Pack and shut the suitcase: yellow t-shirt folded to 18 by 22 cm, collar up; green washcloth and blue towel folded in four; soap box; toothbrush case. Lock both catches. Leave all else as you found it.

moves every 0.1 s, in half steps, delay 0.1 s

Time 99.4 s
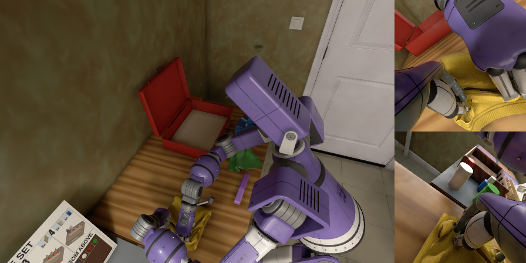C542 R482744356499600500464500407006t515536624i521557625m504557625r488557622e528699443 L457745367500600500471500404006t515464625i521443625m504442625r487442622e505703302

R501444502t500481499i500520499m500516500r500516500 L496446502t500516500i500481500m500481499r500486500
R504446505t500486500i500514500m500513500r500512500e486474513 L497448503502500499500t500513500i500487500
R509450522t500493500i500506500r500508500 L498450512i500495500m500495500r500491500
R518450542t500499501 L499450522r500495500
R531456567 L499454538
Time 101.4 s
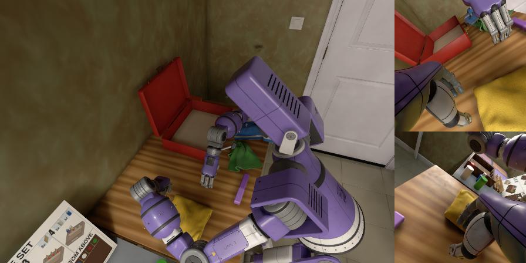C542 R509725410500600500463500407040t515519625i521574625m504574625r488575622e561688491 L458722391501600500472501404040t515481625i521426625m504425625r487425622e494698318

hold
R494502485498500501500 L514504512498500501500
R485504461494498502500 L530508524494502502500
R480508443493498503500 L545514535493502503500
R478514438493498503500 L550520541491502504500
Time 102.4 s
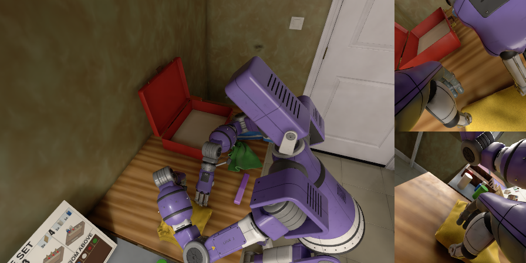C542 R502734391496599489466488407040t515519625i521574625m504574625r488575622e552698479 L473733403495599488469487406040t515481625i521426625m504425625r487425622e496704325

R497552493 L508556503
R498556496 L503554501
R499556498e510514493 L502552499
R500538500 L502536499
R501516502 L500516500
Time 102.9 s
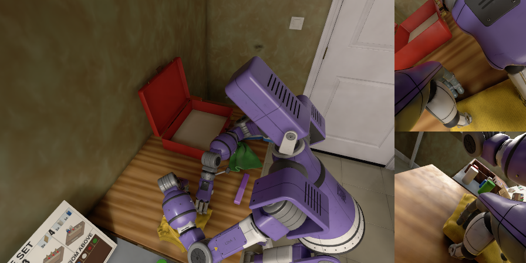C542 R501746390496599487467486407040t515519625i521574625m504574625r488575622e555703477 L474746403495599487468486406040t515481625i521426625m504425625r487425622e500708324

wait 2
Lt500500499
R500502500t500506500i500496500m500495500r500495500 Lt500494499i500505500m500505500r500505500
R498502496 L498502496t500494500
R498502494t500506500i500496500m500495500r500495500 L498502494t500496500i500505500m500505500r500505500
R498502494t500505500i500496500m500495500r500495500 L498500494t500496500i500505500m500505500r500505500
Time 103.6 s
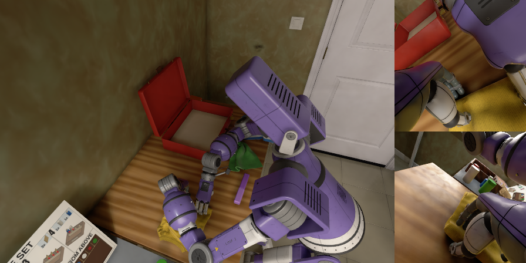C542 R501747389495599487467486407031t515525625i521570625m504570625r488570622e555703477 L474747402495599487468486406031t515476624i521430625m504430625r487430622e500708324

R498502496t500505500i500496500m500495500r500495500 L498500496t500496500i500505500m500505500r500505500
R498502496t500505499i500496500m500495500r500495500 L498502494t500496500i500505500m500505500r500505500
R498502494t500505499i500496500m500495500r500495500 L498502494t500496500i500505500m500505500r500505500
R498504494t500505500i500496500m500495500r500495500 L498502494t500495500i500505500m500505500r500505500
R498504496i500496500m500495500r500495500 L498502494t500495500i500506500m500505500r500505500
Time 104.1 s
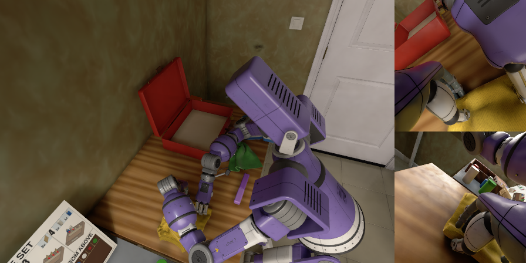C542 R501746388495599487467486407019t515531624i521565625m504565625r488563622e554704476 L474747401495599487468486406020t515472624i521437626m504437625r487437622e500708323

R498504496t500504500i500496500m500495500r500495500 L496502495t500495500i500506500m500505500r500505500
R498504494t500505500i500495500m500495500r500495500 L496502495t500494500i500506500m500505500r500505500
R498504494t500506500i500495500m500494500r500495500 L497502493t500494500i500507500m500505500r500506500
Rt500507500i500495500m500494500r500495500 L498502494t500493499i500507499m500506499r500506500
Rt500503499i500495500m500494500r500494500 Lt500492499i500509498m500506499r500506500
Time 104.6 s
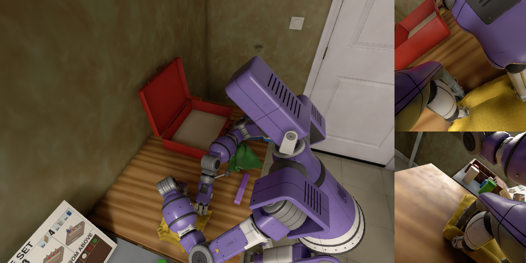C542 R500746387495599486467486407011t515533626i521559626m504560626r488556622e553704475 L473747400495599487468486406010t515468625i521444627m504443626r487445622e500708322

R498506501i500494500r500494500 Lt500496499i500509498m500506499r500506499
Ri500494500m500499499r500494499 Li500504499m500506500r500506499
Ri500493499r500495499 Lm500507500
Ri500492498r500496499 Lt500493498i499504499m500502499
Rt501510497i500495498m500497499r500498499 Lt501484496i499509497m501503497
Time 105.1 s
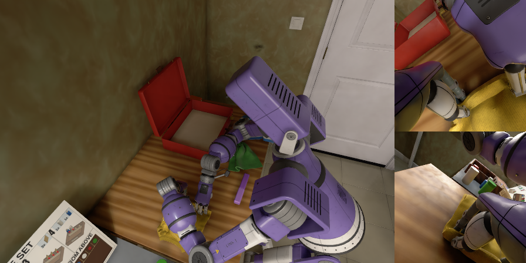C542 R500746386495599486467486407009t515531625i521553626m504557625r487550622e553704475 L473747400495599487468486406007t515470626i522447626m503449627r487452622e500708322

Rt502518494i499491496m500495498 Lt501475492i498514495m501506496
Rt503526490i498487494m501493497 Lt502470489i498517493m501508496
Rt503527490i498486494
R500506500 Lm501508496
hold
Rm500494498
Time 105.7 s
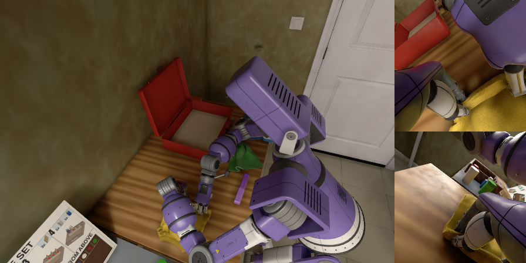C542 R500746387495599487467486407004t514534625i520552626m505555624r487550622e553704475 L473746400495599487468486406004t515468625i521449626m504448626r487452622e500708322

R497492493502500499500 L496490491i499516493
R495476483 L492474482
R491462473502500499500r501497499 L489460474502500499500
R491454473504500498500t503525490i500485494 L490452472
R492450475 L491450473502500499500
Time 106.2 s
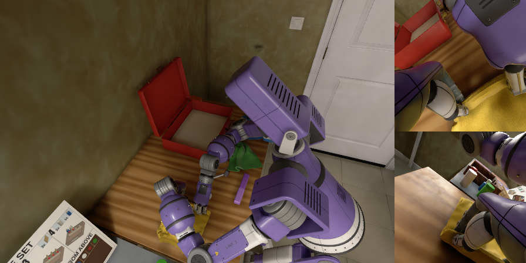C542 R498738382496599489467488406003t515535625i523552626m504554625r487549622e548702472 L471738394495599488468487406003t514467625i517449625m504448626r487452622e499705318

R493448479503502501500m500494497 L491448478502500499500
R492442482503500501500 L489442485504500498500
R493438488504500498500 L491438489504500498500
R493432494504500498500 L491432495504500498500
R494428501506500498500 L491428499504500498500
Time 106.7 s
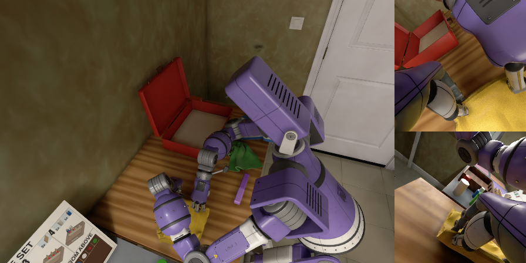C542 R497725379496600491466491406003t516535625i525551626m504554625r487549622e540696469 L469724391496599491468490406003t514467625i517449626m504448626r487452622e495700316

R493418503506500498500 L491418504506500498500
R491416504506500498500 L491416504505500496500
R487414506506500498500 L487414506506500498500
R486416508505500496500 L485418506506500498500
R485418515506500498500 L484420513506500498500
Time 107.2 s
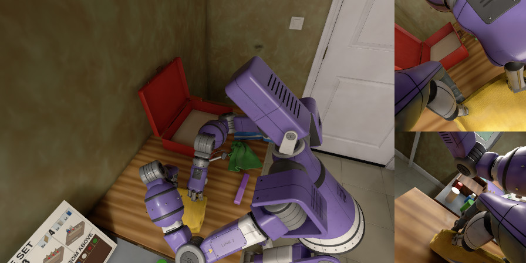C542 R494701381499600497466496406003t516535625i525551626m504554625r487549622e530684468 L466700393498600496468496405003t514467625i517449626m504448626r487452622e489691320

R487426525504500498500e482444508 L483428522
R487432540504500498500 L487432540502500499500e467444536
R487432560 L488432558502500499500e469436544
R490438572502500499500 L489436570
R492444577502500499500 L492444577502500499500
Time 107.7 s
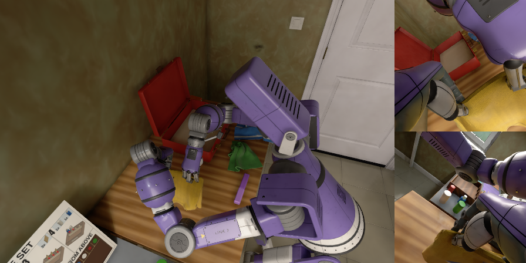C542 R491684394499600499466499406003t516535625i525551626m504554625r487549622e529672473 L463683406499600498468498405003t514467625i517449626m504448626r487452622e481677331

R496452576504500498500 L496454578504500498500
R500458572 L500460572
R502468566 L502468566
R505474561 L505474563
R507478558 L507478558
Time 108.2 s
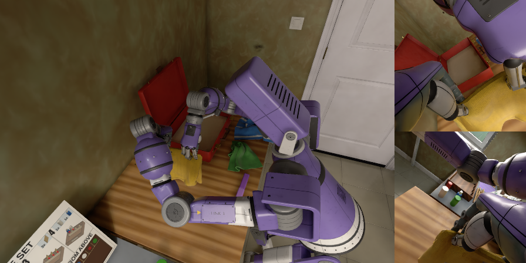C542 R491675410500600500466500406003t516535625i525551626m504554625r487549622e536667481 L463675423500600499468499405003t514467625i517449626m504448626r487452622e480668349

R508480555 L508480555e504468540
R508484553 L508484555e503464533
R510486553 L510486554e505466533
R511490552 L510490553
R511490552 L511490552
